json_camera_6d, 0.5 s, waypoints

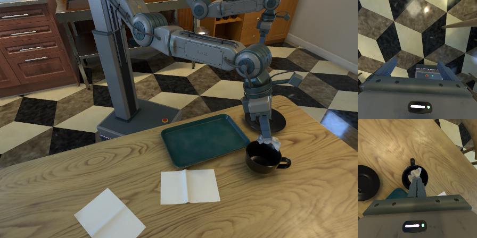R 247 39 595, 32 87 38, -37 49 -79, 2. L 454 -414 1158, 1 74 67, -41 61 -67, 110. Camera 1330, -2 -75 -67
{"right": {"position": [0.247, 0.039, 0.595], "rotation": [0.873, -0.112, -0.474, -0.368, 0.487, -0.792], "gripper": 0.002}, "left": {"position": [0.454, -0.414, 1.158], "rotation": [0.911, 0.266, -0.316, -0.413, 0.613, -0.674], "gripper": 0.110}}

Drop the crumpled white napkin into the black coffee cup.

{"right": {"position": [0.247, 0.038, 0.594], "rotation": [0.874, -0.112, -0.473, -0.366, 0.487, -0.793], "gripper": 0.000}, "left": {"position": [0.456, -0.313, 1.248], "rotation": [0.911, 0.265, -0.317, -0.413, 0.612, -0.674], "gripper": 0.110}}
